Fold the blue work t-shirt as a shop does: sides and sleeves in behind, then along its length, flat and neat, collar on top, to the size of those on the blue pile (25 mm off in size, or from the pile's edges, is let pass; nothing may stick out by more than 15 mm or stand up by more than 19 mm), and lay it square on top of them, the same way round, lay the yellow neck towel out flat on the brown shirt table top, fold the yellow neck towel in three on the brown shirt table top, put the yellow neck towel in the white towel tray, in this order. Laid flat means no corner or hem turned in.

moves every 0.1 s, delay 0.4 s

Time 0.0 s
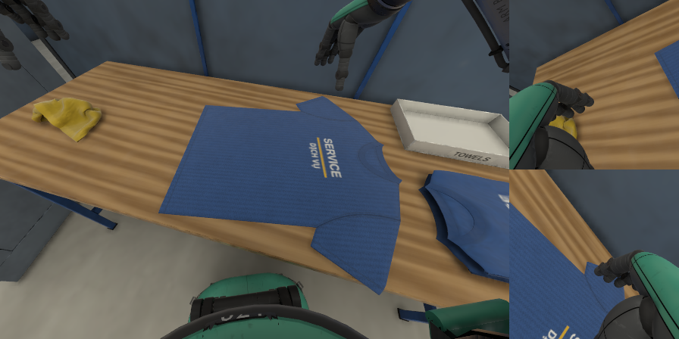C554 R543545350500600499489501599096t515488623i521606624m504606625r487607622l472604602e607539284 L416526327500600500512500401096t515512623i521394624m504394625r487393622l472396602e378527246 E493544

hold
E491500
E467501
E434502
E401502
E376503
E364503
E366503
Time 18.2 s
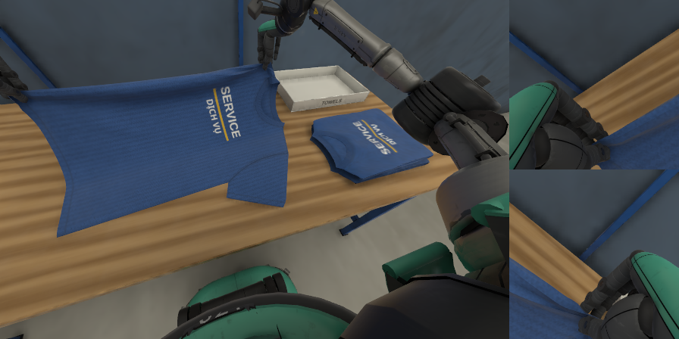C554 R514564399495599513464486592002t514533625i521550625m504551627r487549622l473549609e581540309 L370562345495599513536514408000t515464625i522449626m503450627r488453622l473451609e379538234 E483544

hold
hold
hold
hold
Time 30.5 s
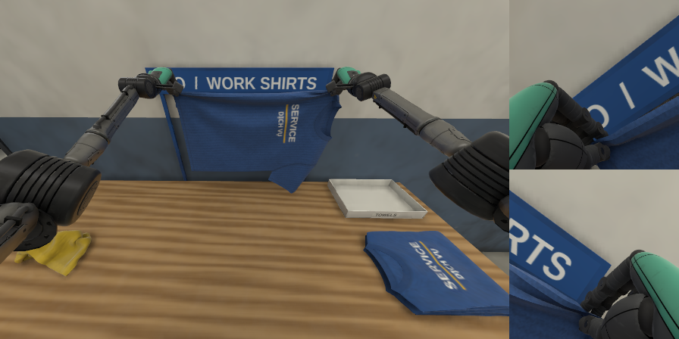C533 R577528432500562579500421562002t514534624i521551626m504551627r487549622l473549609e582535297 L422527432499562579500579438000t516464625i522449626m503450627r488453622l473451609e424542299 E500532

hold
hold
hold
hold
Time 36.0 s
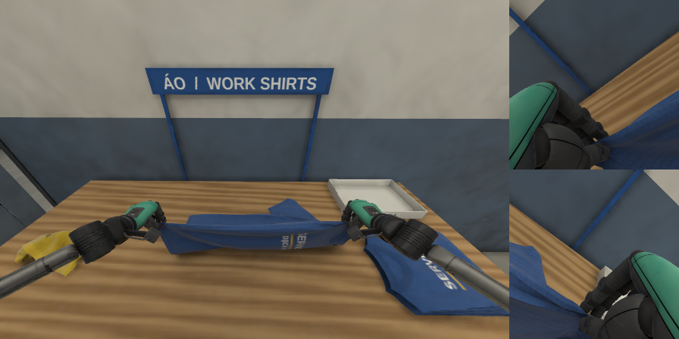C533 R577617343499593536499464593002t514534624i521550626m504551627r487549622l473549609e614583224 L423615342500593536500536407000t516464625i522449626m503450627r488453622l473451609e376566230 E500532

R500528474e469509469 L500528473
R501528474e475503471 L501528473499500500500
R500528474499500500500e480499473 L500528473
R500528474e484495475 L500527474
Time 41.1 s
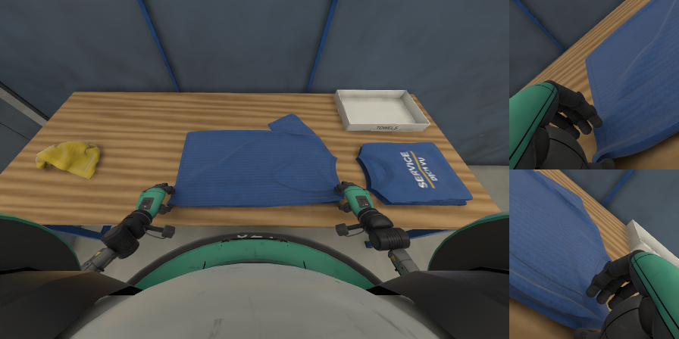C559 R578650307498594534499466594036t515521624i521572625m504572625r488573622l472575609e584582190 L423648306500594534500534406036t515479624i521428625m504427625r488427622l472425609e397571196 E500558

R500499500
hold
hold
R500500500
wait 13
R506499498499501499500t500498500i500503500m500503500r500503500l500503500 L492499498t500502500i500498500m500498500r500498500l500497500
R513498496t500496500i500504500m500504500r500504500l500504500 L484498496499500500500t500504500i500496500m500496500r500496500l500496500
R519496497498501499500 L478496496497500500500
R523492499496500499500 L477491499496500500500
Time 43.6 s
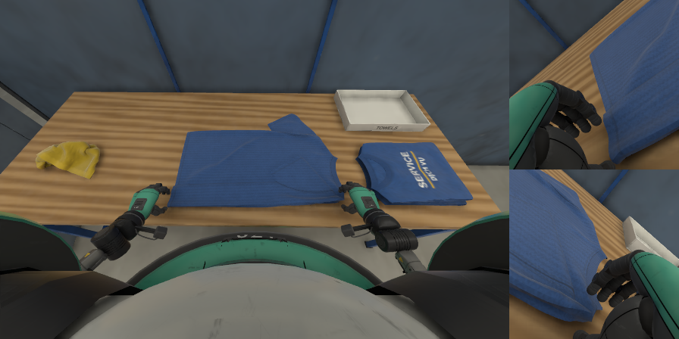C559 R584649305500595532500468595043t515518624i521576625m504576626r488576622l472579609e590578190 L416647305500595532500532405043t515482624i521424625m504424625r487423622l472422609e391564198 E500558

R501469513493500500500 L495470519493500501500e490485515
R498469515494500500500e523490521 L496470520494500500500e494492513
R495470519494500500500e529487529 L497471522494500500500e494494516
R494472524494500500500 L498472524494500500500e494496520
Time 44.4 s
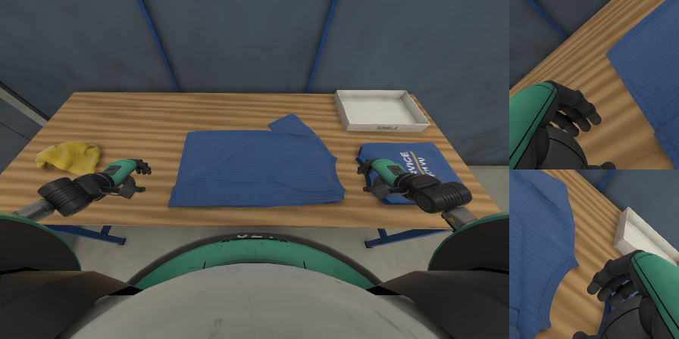C559 R591625316500599512500488599044t515517624i521576625m504576626r488577622l472579609e612568207 L408623317500599512500512401044t515483624i521424625m504423625r487423622l472422609e375545217 E500558

R492482523497500500500 L503483521496500500500e496488527
R494488517498500500500 L502488515
R497493509 L501493508499500500500
hold
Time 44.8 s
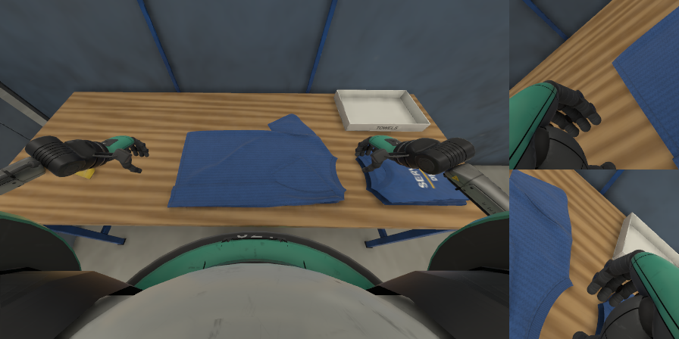C559 R587614328500600503500497600044t515517624i521576625m504576626r488577622l472579609e620564226 L409612328500600503500503400044t515483624i521424625m504423625r487423622l472422609e373543229 E500558

hold
hold
hold
hold
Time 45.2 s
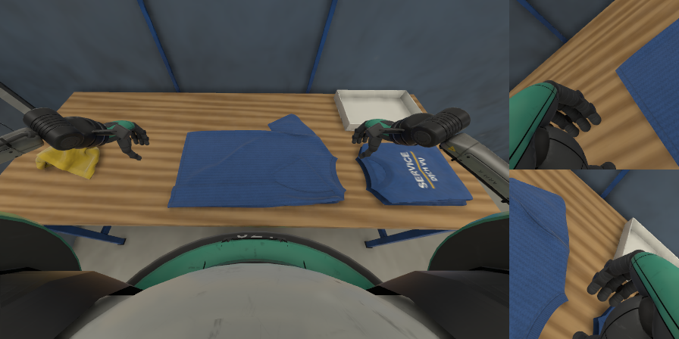C559 R585610334500600500499500600044t515517624i521576625m504576626r488577622l472579609e621563233 L410608333500600500500500400044t515483624i521424625m504423625r487423622l472422609e372539235 E500558

Re500503500 Le500504499
Le500507498
Re501506501 Le500512497
R500498500e502506501 L500498501e501515496
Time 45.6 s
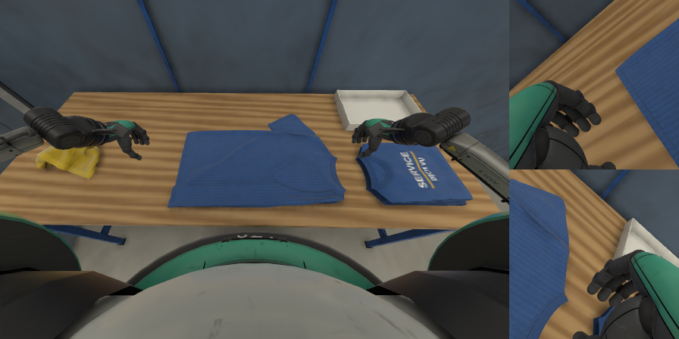C559 R585610334500600500499500600044t515517624i521576625m504576626r488577622l472579609e621563233 L410608333500600500500500400044t515483624i521424625m504423625r487423622l472422609e372539235 E500558

Re502507502 Le501517496
Re502508502 Le501518496
Re502509502 L500499500e501520496
Re502511502 Le501521497
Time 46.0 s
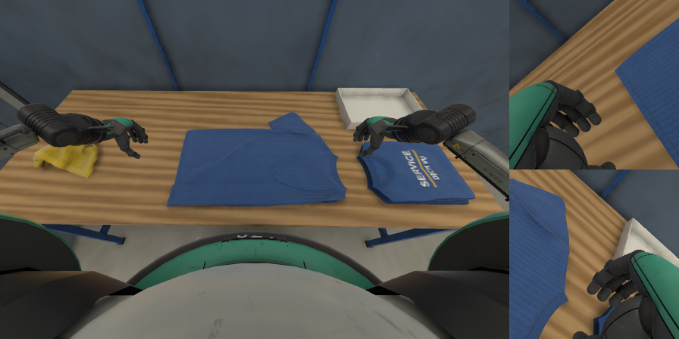C559 R585607334500600500500500600044t515517624i521576625m504576626r488577622l472579609e622562232 L410605333500600500500500400044t515483624i521424625m504423625r487423622l472422609e372540233 E500558

Re503513503 Le501523497
R500498500e503514503 Le501524498
Re502515504 L500499500e501525499
Re502516504 Le501524500
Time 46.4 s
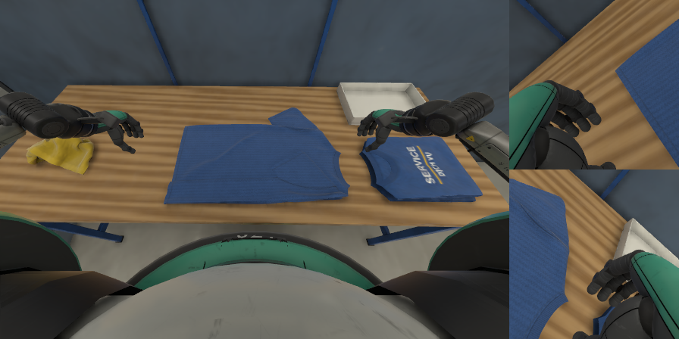C560 R585601332500600500500500600044t515517624i521576625m504576626r488577622l472579609e623560232 L410599332500600500500500400044t515483624i521424625m504423625r487423622l472422609e373542231 E500558

Re502517505 Le501525501
Re502518505 Le501525502
Re502518506 Le501523503
R500499499e502518506 Le500523504
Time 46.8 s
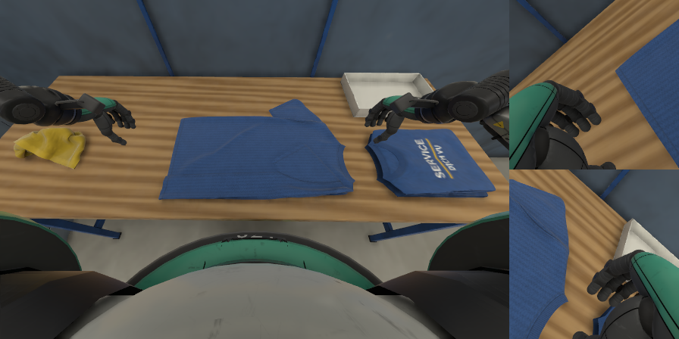C561 R585591330500600500500500600044t515517624i521576625m504576626r488577622l472579609e623557231 L410590329500600500500500400044t515483624i521424625m504423625r487423622l472422609e373544228 E500558

Re502518507 L500499500e500524505
Re502519508 Le500524506
Re502519509 Le500524506
R499500500e502518509 Le500523507
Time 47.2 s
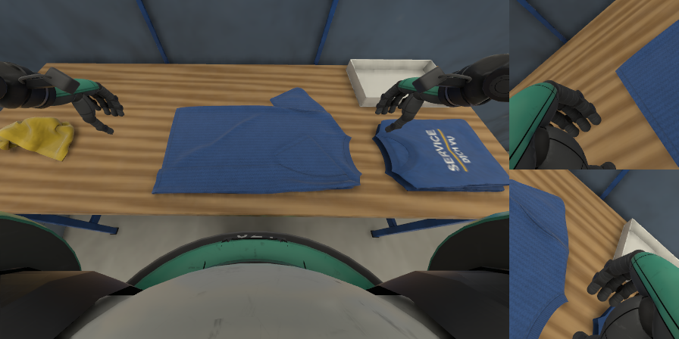C563 R585581327500600500500500600044t515517624i521576625m504576626r488577622l472579609e624555230 L410579326500600500500500400044t515483624i521424625m504423625r487423622l472422609e373544225 E500558

Re502517509 Le500521508
Re502515509 Le499519508
Re502515509 Le499519508
R500500500e502514509 Le499518509
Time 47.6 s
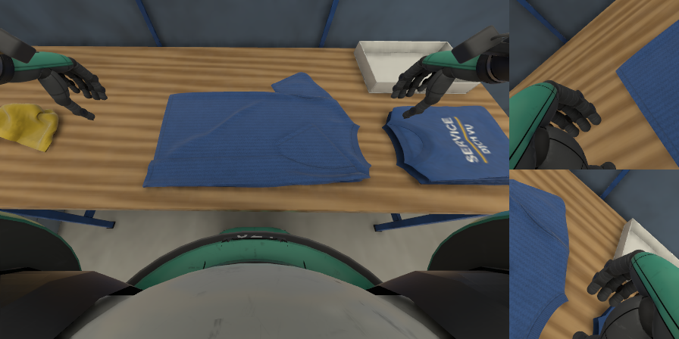C566 R585570323500600500500500600044t515517624i521576625m504576626r488577622l472579609e625552230 L410568322500600500500500400044t515483624i521424625m504423625r487423622l472422609e374544224 E500558

Re502513509 L500500501e499517509
Re502512509 Le499515509
R500501499e502512509 Le499514508
Re503512509 Le499516509
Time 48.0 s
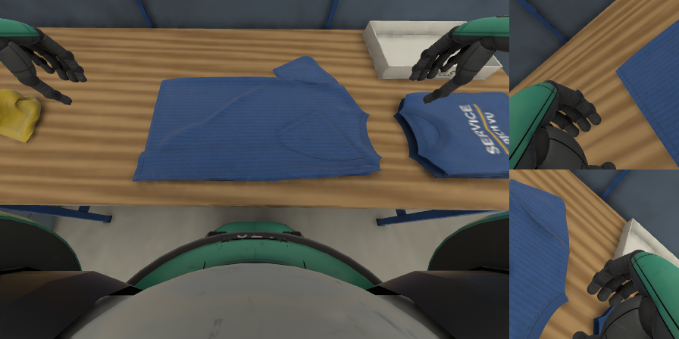C568 R585560319500600500500500600044t515517624i521576625m504576626r488577622l472579609e626549230 L410559318500600500500500400044t515483624i521424625m504423625r487423622l472422609e373542223 E500558

Re503512511 L499501500e499518511
Re502510511 Le499515510
Re502507508 Le499510508
R500500500 L500500500
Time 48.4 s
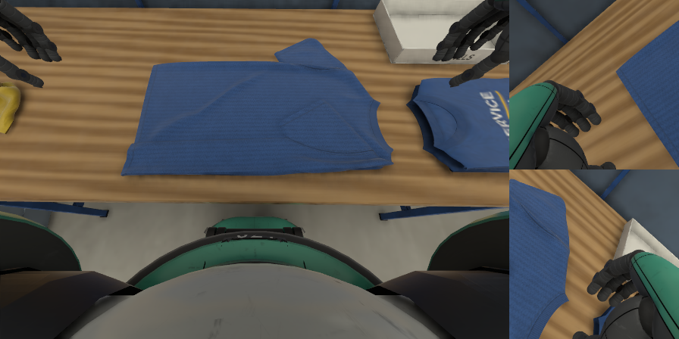C570 R585551315500600500500500600044t515517624i521576625m504576626r488577622l472579609e627545230 L410549314500600500500500400044t515483624i521424625m504423625r487423622l472422609e373540223 E500558

Re501504504 Le500506504
hold
R500503500
hold
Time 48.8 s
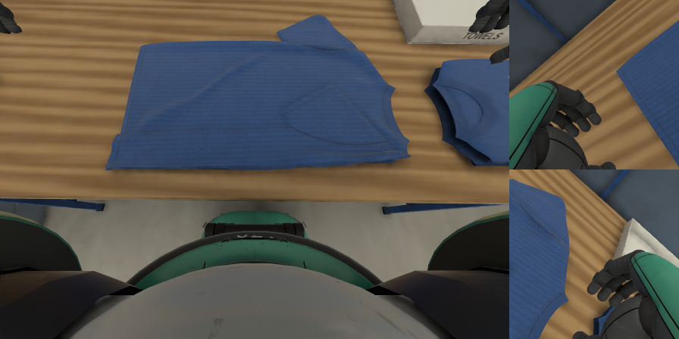C573 R585543311500600500500500600044t515517624i521576625m504576626r488577622l472579609e627541229 L410541310500600500500500400044t515483624i521424625m504423625r487423622l472422609e372536223 E500558

hold
hold
hold
hold
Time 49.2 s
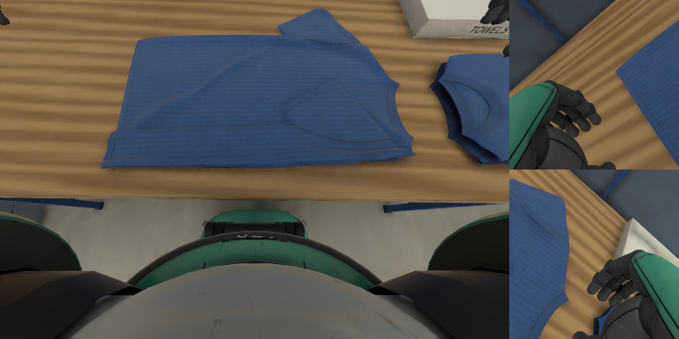C573 R585542310500600500500500600044t515517624i521576625m504576626r488577622l472579609e627540229 L410540310500600500500500400044t515483624i521424625m504423625r487423622l472422609e372536223 E500558

Re499505504
Re497510509
Re496514511
Re495515511
Re494517513
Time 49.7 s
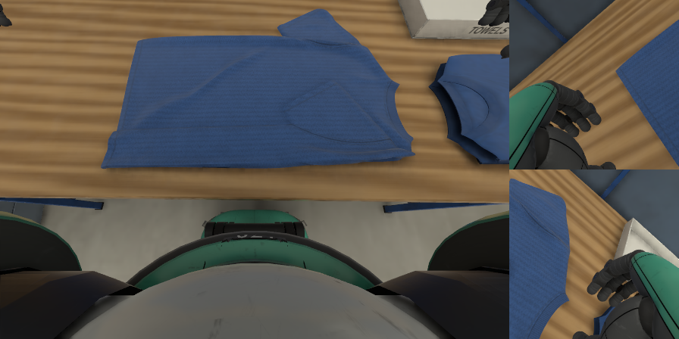C573 R585542311500600500500500600044t515517624i521576625m504576626r488577622l472579609e627541230 L410540310500600500500500400044t515483624i521424625m504423625r487423622l472422609e372536223 E500558

R501500500e493518515
Re491520517
Rt500501500m500499500r500499500e489520518 Lt500498500m500501500r500501500l500502500
R498502504t500503500i500499500r500498500l500498500 L501501502t500496500i500501500r500502500
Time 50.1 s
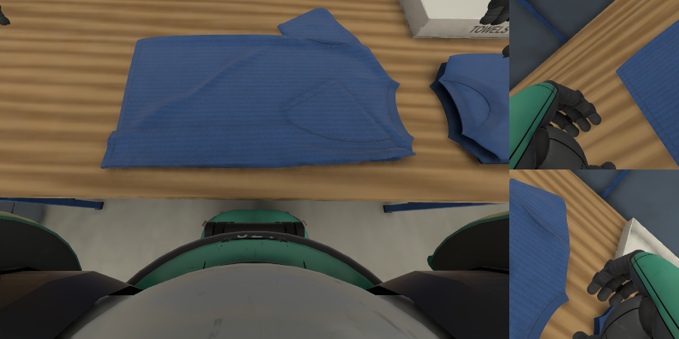C573 R585542311500600500500500600044t515517624i521576625m504576626r488577622l472579609e625547235 L410540310500600500500500400044t515483624i521424625m504423625r487423622l472422609e372536223 E500558

R495504510t500509499i500496500m500497499e503492501 L502504506t500491499i500504500m500502500
R492506518t500503500i500499500m500499500e511475494 L503507512t500497500i500501500m500501500
R489509525t500508499i500496500m500497500e511466497 L504510518t500502500i500501500m500501500
R487510529t500496500i500501500m500500501e509464502 L505511520
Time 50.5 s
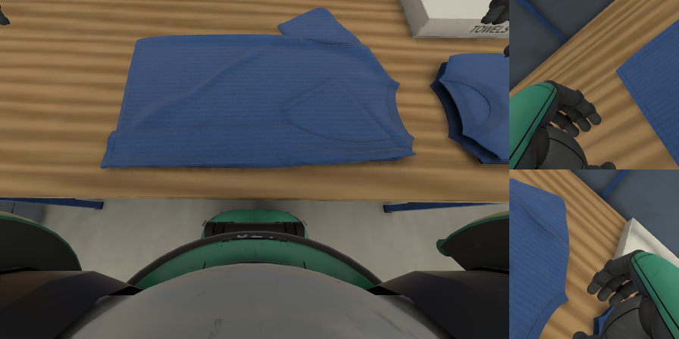C573 R585542311500600500500500600044t515518624i521576625m504576625r488576622l472579609e622554241 L410540310500600500500500400043t515482624i521424625m504424625r488423622l472422609e372536223 E500558

R487510530e506467506 L505511520
R489510529t500495501m500501500e498491518 L505510519
R487510532 L505511521
R484513537500500501500 L506513524
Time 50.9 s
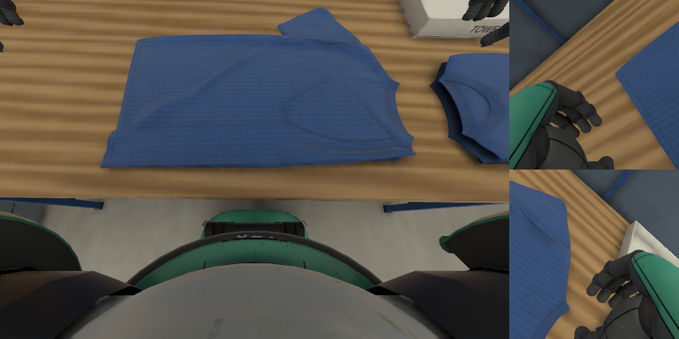C573 R581545319501600499500501600034t515525624i521573625m504574625r488575622l472577609e626541240 L411543316500600500500500400038t515479624i521426625m504425625r488425622l472423609e372532226 E500558

R483513540 L506514526
R483513539 L506514526
R483513538 L506514525
R483513538 L506513525
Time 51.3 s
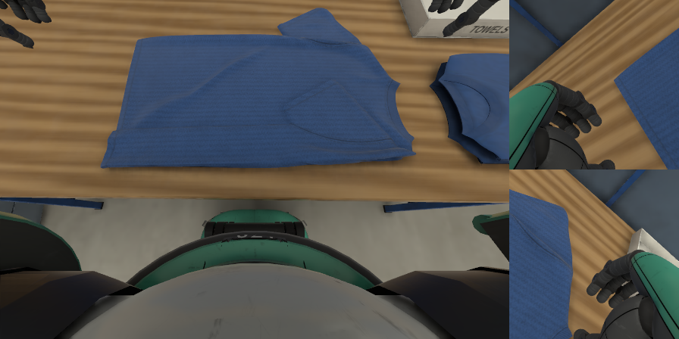C573 R575549332500600500499500600040t515520624i521574625m504574626r488575622l472577609e622543253 L414548325500600500500500400040t515481624i521426625m504425625r488425622l472423609e372526232 E500558

R484513538 L506513525
R484513538 L506514525
R484513538 L506513525
R484514538e473505523 L506513525
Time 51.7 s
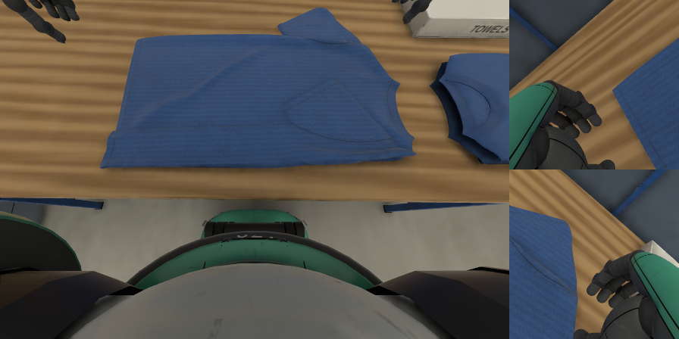C573 R568555349500600499499501600040t515520625i521575625m504574626r488575622l472577609e612549268 L416554336500600499500499400040t515481624i521426625m504425625r488425622l472423609e373518240 E500558

R485514539 L507513526
R484513539 L507514526
R484513538 L506514525e511495523
R484513538501500501500e475490520 L506513525e512498523
